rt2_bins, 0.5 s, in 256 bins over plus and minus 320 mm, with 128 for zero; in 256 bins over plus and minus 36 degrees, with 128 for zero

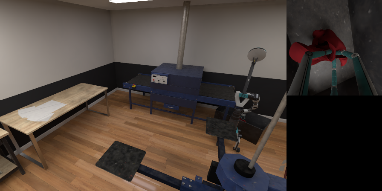R 619 -274 308, 32 -4 -95, 35 -92 16, 14, tips 0 -14 200, 4 3 200, -17 10 200. Base. Camera -2844 672 2251, 81 39 -44, 44 -90 0

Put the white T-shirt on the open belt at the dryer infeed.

0 128 128 138 128 128 129 1 128 103 126 151 142 127 109 139 127 128 128 128
